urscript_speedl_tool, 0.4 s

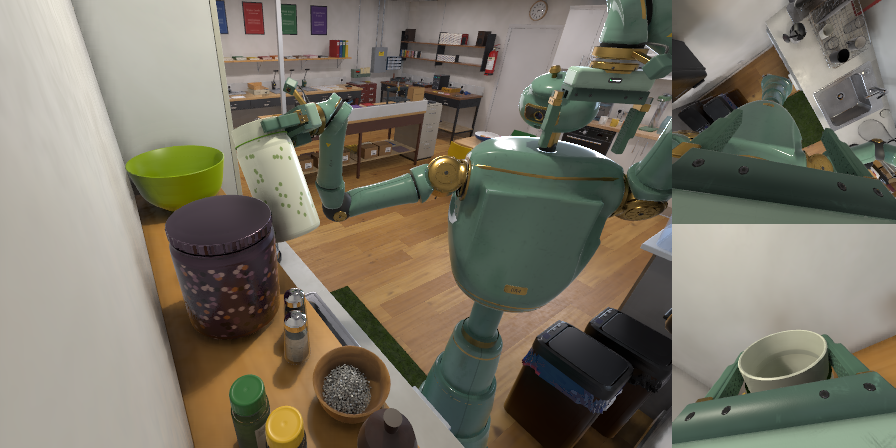R -149 180 626, -71 2 -71, -62 46 63, 95. L 442 171 579, 0 100 0, -98 0 22, 110. Camera 449, 1 52 86, 100 -2 0

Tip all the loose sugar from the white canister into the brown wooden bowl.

speedl(in_tool([0.113, 0.165, 0.118, -0.41, 0.15, -0.54]), a=5) # right
rq_move(57) # right
speedl(in_tool([0.000, 0.000, 0.000, 0.00, 0.00, 0.00]), a=5) # left
rq_move(0) # left
